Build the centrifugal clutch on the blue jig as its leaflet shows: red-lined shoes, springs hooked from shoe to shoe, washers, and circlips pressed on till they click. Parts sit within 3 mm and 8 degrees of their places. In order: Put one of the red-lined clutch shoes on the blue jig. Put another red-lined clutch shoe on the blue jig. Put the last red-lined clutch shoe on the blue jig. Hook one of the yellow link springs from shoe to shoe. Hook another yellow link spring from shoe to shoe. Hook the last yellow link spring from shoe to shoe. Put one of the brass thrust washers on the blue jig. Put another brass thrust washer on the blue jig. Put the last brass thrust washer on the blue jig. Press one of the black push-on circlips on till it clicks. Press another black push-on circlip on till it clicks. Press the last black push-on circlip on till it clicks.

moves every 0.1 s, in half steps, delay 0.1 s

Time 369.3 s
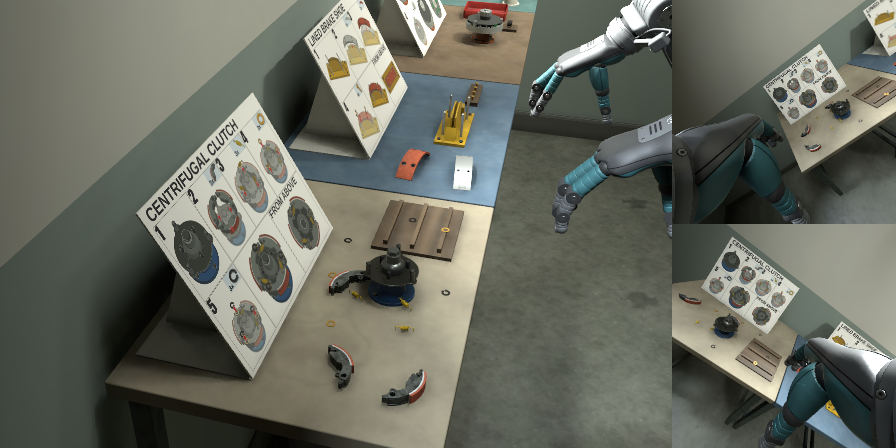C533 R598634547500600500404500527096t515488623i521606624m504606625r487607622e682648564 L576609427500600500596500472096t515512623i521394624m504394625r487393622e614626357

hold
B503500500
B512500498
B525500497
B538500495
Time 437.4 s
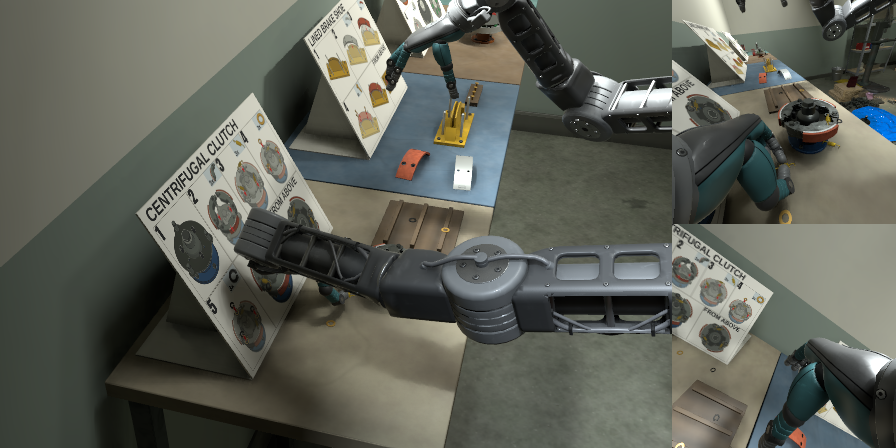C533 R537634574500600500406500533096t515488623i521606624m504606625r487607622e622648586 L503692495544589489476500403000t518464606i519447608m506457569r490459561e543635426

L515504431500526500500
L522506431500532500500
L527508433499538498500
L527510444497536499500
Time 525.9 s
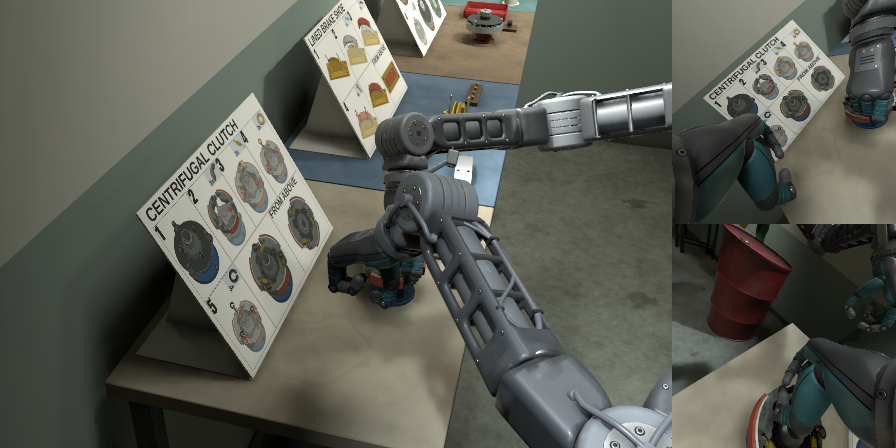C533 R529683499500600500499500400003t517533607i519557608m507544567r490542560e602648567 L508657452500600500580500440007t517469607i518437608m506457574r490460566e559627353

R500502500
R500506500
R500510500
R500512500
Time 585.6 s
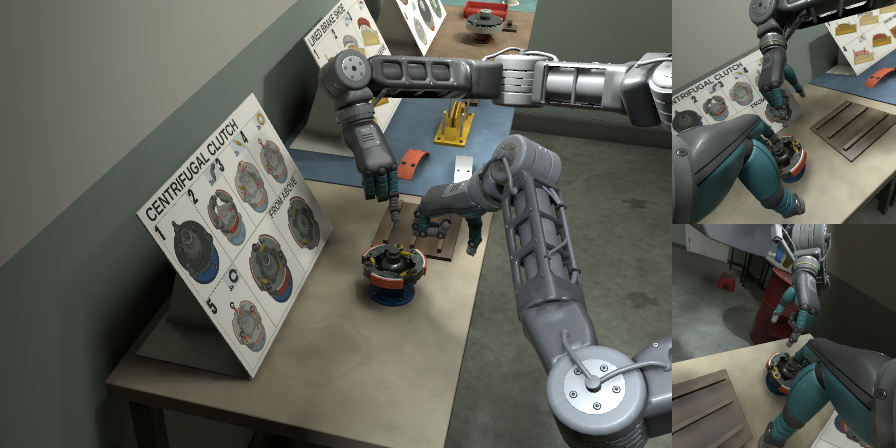C533 R518668531510599504534501406071t515487623i515602625m506544574r490540566e583633582 L541666501502599517589506455052t515499624i515407625m506457574r490460566e568646394

R482494482528462513500 L492508504494506494500
R486496482528462513500e467472473 L496510508496504494500
R489494480528462515500e472458481 L496508508496504494500
R489494480528462515500e472452481 L494508508496506494500
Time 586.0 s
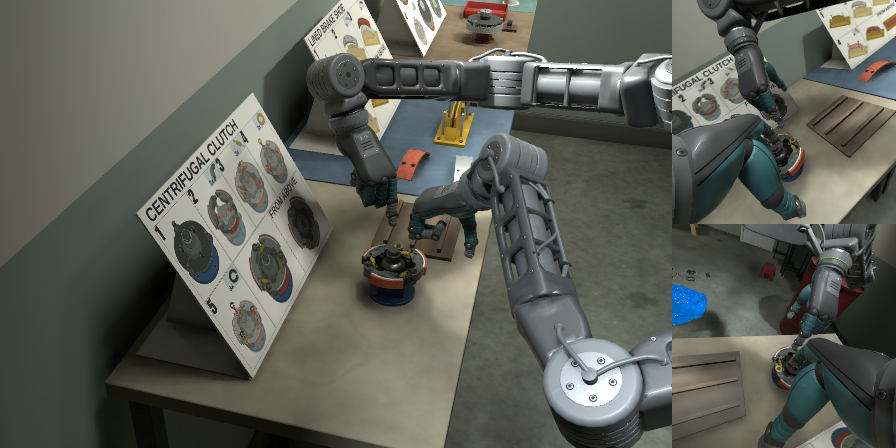C533 R514666528497597524557522421071t515487623i515602625m506544574r490540566e575630575 L540668502507599513587500451056t515502624i515405625m506457574r490460566e568646396

R491496478526462513500e475456479 L492508506496506494500
R493498478526462511500e477452479 L494510506496504494500
R495502478524464509500e479462477 L496510506496504494500
R495510476518466502500e479472473 L496512504
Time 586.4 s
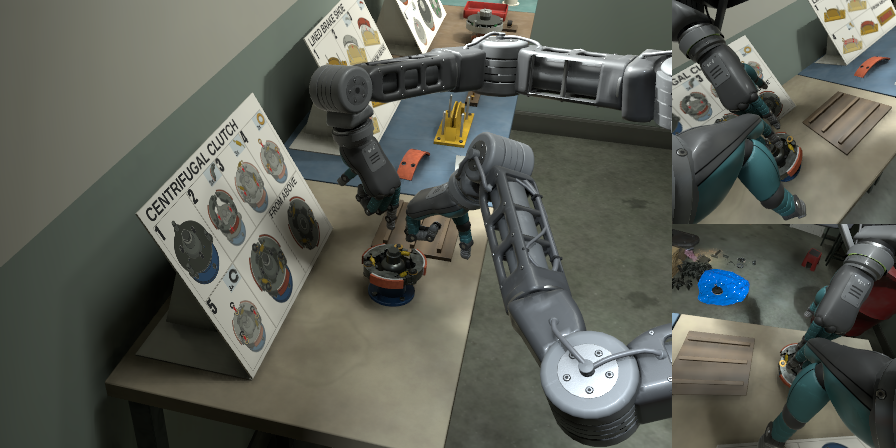C533 R511665525479590539573541445071t515487623i515602625m506544574r490540566e569620571 L539670503511599510585495448056t515502624i515405625m506457574r490460566e567645398

R495516474512468496500e477476469 L496512502498502500500
R495520474508470492500e479478469 L498516500
R497518476506472490500e479482467 L498514502
R498518482504480492500 L498514502
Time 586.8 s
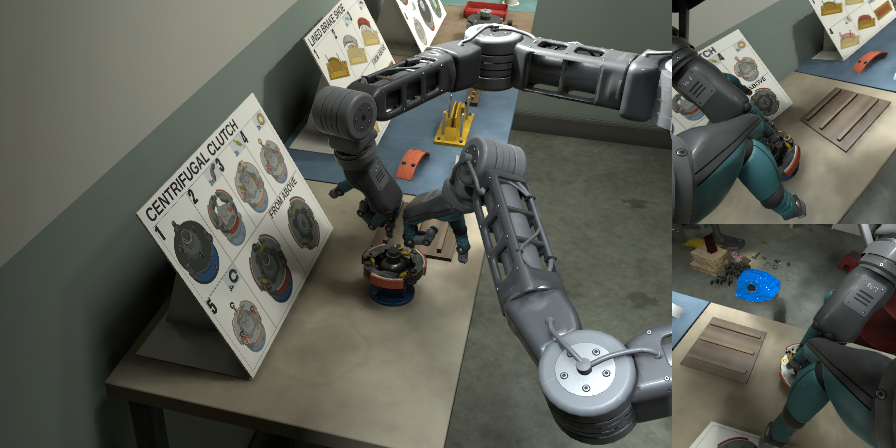C533 R510668520470585542583545468071t515487623i515602625m506544574r490540566e565615565 L538673504513599508584493447056t515502624i515405625m506457574r490460566e567646399

R498522490502490498500 L498516500
R502522494 L498514500
R502518496500500500500 L498512502
R500512498 L498508502
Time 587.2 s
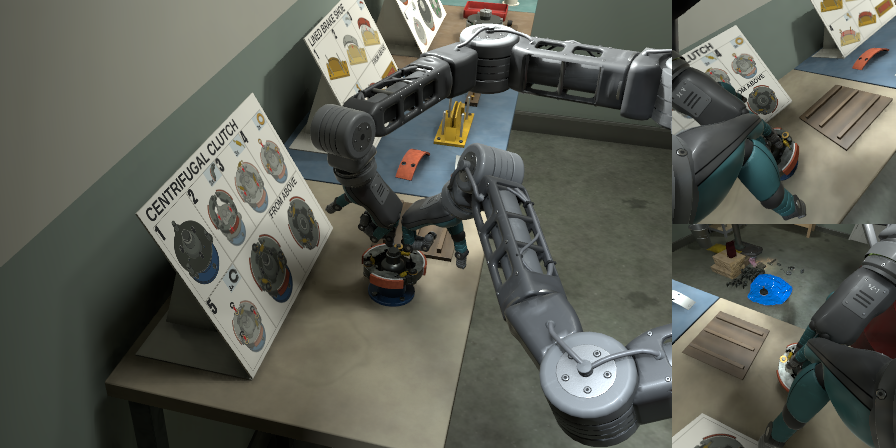C533 R509672517468586541587543477071t515487623i515602625m506544574r490540566e563615562 L538675504513599508584493447056t515502624i515405625m506457574r490460566e568647399

L500504500
hold
hold
hold
hold
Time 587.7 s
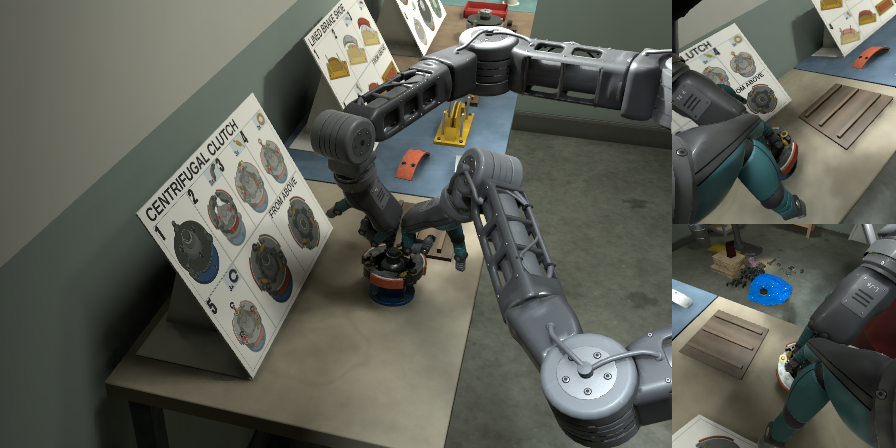C533 R509673517469586541587543477071t515487623i515602625m506544574r490540566e563615562 L538677504513599508584493447056t515502624i515405625m506457574r490460566e568647399

hold
R500500502
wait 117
R502502500 L500502500
R502506500502500502500 L500506500502500502500
R502508500 L500508500
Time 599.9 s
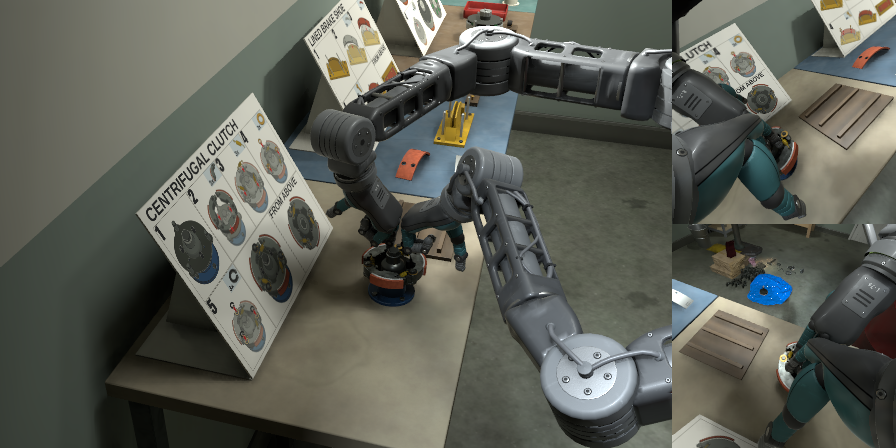C533 R510673517469586541587543477071t515487623i515602625m506544574r490540566e563615562 L538677504513599508584493447056t515502624i515405625m506457574r490460566e568647399

R500506498500498502500 L500510498502498502500
R500506498 L500508500
R500506500 L500508500
R500508500i500505498 L500506500
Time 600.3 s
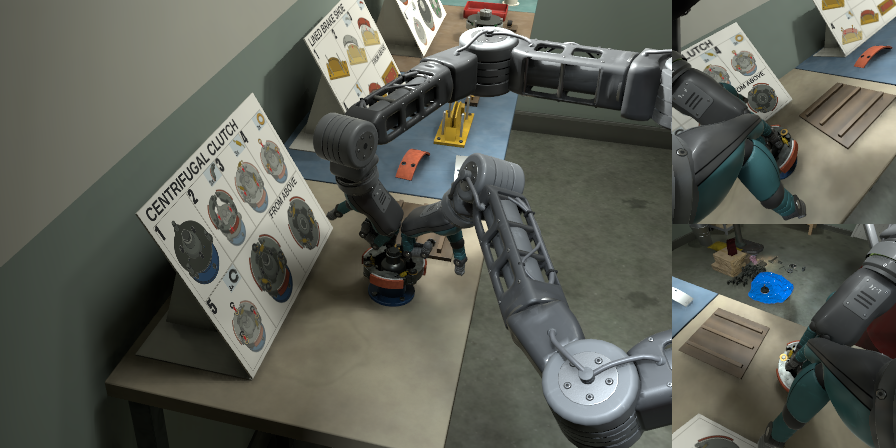C533 R510675517467585541587544478070t515487623i515602625m506544574r490540566e563616562 L538679504512599509585495448056t515502624i515405625m506457574r490460566e569648398

R500508500 L500506500
R500508500i500506498 L500506500
R500506502i501507498 L502506500
R502506502i501507498 L502508500
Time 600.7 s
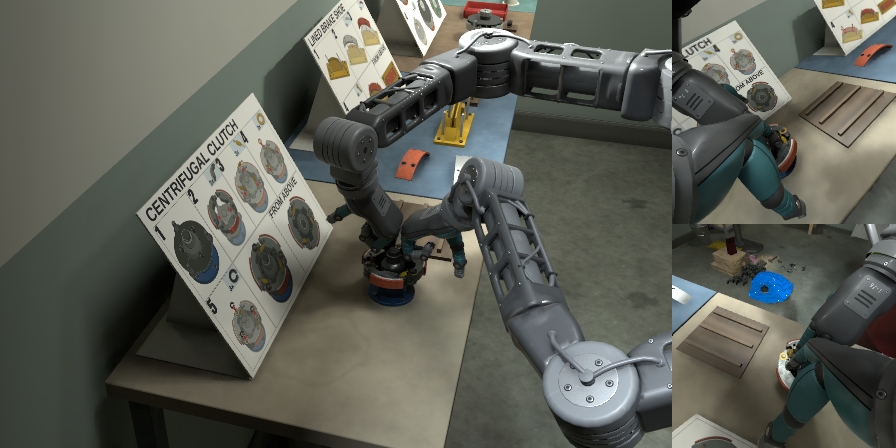C533 R510676517467585541587544478071t515488623i515603625m506544574r490540566e563617562 L538680504511599509585495448056t515502624i515405625m506457574r490460566e569649398

R502508500
R502506500502500500500 L500504500
Ri501505498
L502502500
